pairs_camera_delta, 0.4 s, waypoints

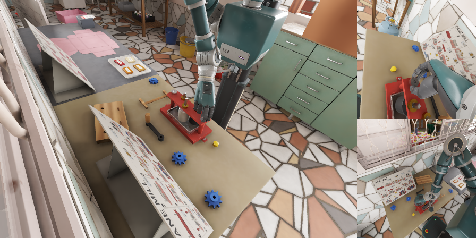R 105 -14 695, -10 70 71, -1 71 -70, 21, tips 16 28 125, 24 64 125, 6 63 125, -10 43 56, -22 42 51. Base. Camera 592, 11 -70 -71

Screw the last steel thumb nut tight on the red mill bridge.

position x=+1 y=+1 z=-1 rotation rx=-5.3 ry=+35.5 rz=+36.1 grip=-15 thumb thumb_x=+4 thumb_y=+19 thumb_z=-5 index index_x=-2 index_y=-11 index_z=-3 middle middle_x=+0 middle_y=-6 middle_z=-2 ring ring_x=+0 ring_y=+0 ring_z=+0 little little_x=+1 little_y=-1 little_z=+1 | base forward=+0 left=+0 turn_left=+0.0
